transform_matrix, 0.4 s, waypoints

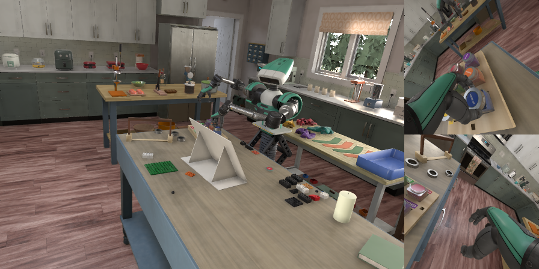R 409 -389 194, -1 0 -100, 96 -26 -1, 60, tips 15 9 124, 24 84 126, 6 84 125, -10 40 66, -22 39 59. L 488 -2 98, 0 0 -100, -4 100 0, 49, tips 17 -14 125, 24 -78 125, 5 -79 125, -10 -42 57, -22 -41 52. Base. Camera 1558 1722 770, -45 -82 -34, -89 45 8
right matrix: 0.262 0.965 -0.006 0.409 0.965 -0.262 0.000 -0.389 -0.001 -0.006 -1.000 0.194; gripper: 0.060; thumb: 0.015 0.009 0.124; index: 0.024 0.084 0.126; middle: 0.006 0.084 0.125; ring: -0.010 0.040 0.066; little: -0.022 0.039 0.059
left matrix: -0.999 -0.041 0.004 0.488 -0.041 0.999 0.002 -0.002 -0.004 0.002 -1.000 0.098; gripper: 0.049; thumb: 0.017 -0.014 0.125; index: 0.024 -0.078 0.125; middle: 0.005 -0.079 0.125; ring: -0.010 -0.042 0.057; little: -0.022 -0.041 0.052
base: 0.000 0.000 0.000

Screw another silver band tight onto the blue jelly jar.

right matrix: 0.262 0.965 -0.006 0.409 0.965 -0.262 0.001 -0.390 0.000 -0.006 -1.000 0.194; index: 0.024 0.085 0.126; middle: 0.007 0.085 0.125; ring: -0.010 0.041 0.065; little: -0.021 0.039 0.059
left matrix: -0.948 0.319 -0.001 0.488 0.319 0.948 0.002 -0.005 0.002 0.001 -1.000 0.098; gripper: 0.035; thumb: 0.019 -0.063 0.106; index: 0.022 -0.055 0.120; middle: 0.005 -0.055 0.117; ring: -0.010 -0.042 0.056; little: -0.022 -0.042 0.050
base: 0.000 0.000 -0.001
